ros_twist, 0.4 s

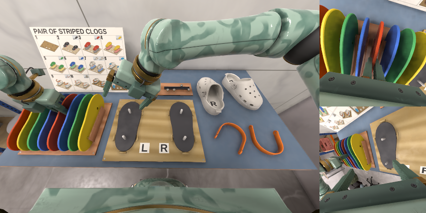R 396 111 186, 0 58 -81, -1 -81 -58, 110. L 412 394 88, 9 0 -100, -1 -100 0, 6. Base. Head 0 55. Camera 180 0 456, 57 0 -82, 0 -100 0

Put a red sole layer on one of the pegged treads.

right_twist: {linear: {x: 0.000, y: 0.000, z: 0.000}, angular: {x: 0.00, y: 0.00, z: 0.00}}
right_gripper: {position: 0.110}
left_twist: {linear: {x: 0.002, y: -0.001, z: 0.116}, angular: {x: 0.00, y: 0.00, z: 0.00}}
left_gripper: {position: 0.007}
cmd_vel: {linear: {x: 0.000, y: 0.000}, angular: {z: 0.000}}
head: {pan: 0.00, tilt: 0.00}
